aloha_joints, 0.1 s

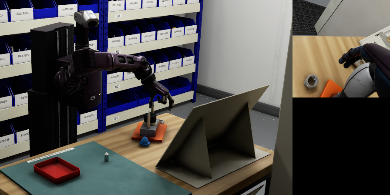R joints 132 41 -118 120 83 -58 68, 475 -78 87, 0 0 -100, 97 25 0, 68, tips 12 -1 105, 20 80 105, 6 80 106, -8 34 55, -18 32 50. Torso joints 503. Base. Camera 1176 -1876 759, -37 87 -31, 91 40 4
[2.297, 0.711, -2.057, 2.100, 1.440, -1.019, 1.188, 0.85, 0.012, -0.001, 0.105, 0.020, 0.080, 0.105, 0.006, 0.080, 0.106, -0.008, 0.034, 0.055, -0.018, 0.032, 0.050, 0.503, 0.000, 0.000, 0.000]

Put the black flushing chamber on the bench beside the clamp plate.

[2.362, 0.853, -2.068, 2.076, 1.540, -1.051, 0.984, 0.85, 0.012, -0.001, 0.105, 0.020, 0.080, 0.105, 0.005, 0.080, 0.105, -0.008, 0.034, 0.055, -0.018, 0.032, 0.050, 0.502, 0.000, 0.000, 0.000]
